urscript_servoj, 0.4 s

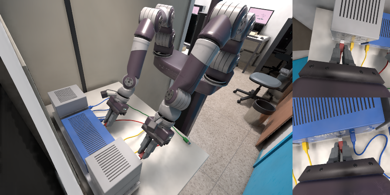R joints -23 39 41 73 76 -13 125, 570 -20 861, 55 0 -84, 0 -100 0, 13. L joints 5 20 49 79 58 2 118, 566 225 925, 52 1 -86, 1 -100 -1, 13. Torso joints 730. Base. Camera 773 397 1377, -57 -54 -61, -74 66 11
servoj([-0.4096, 0.6784, 0.7081, 1.2676, 1.3227, -0.2242, 2.1744]) # right
rq_move(219) # right
servoj([0.0877, 0.3431, 0.8597, 1.3707, 1.0123, 0.0436, 2.0571]) # left
rq_move(219) # left
set_torso([0.730])
set_base([0.000, 0.000, 0.0000])

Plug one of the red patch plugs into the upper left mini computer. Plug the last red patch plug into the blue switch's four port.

servoj([-0.3990, 0.7525, 0.6070, 1.2760, 1.3804, -0.2155, 2.1053]) # right
rq_move(254) # right
servoj([0.0854, 0.4453, 0.7217, 1.4044, 0.9973, 0.0426, 2.0747]) # left
rq_move(254) # left
